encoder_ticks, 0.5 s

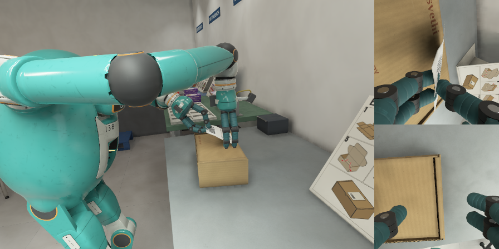R joints 89 46 -64 84 -93 95 -33, 532 -135 962, 1 0 -100, -2 -100 0, 65, tips 0 -42 146, 12 41 146, -12 41 147. L joints 60 33 -52 126 -160 90 61, 481 0 959, 72 -28 -64, 60 -22 77, 0, tips 0 7 145, 12 -5 147, -12 -7 146. Torso joints 472. Base. Camera 425 -733 1197, -2 96 -29, 100 -1 -9
3062,2574,1318,2999,986,3126,1667,65,0,-42,146,12,41,146,-12,41,147,2735,2428,1457,3481,228,3070,2744,0,0,7,145,12,-5,147,-12,-7,146,472,0,0,2048

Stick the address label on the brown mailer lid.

3063,2571,1318,2997,985,3126,1669,66,0,-42,146,12,41,146,-12,41,147,2716,2437,1413,3494,191,3054,2774,0,0,-3,141,12,4,143,-12,-1,143,472,0,0,2048
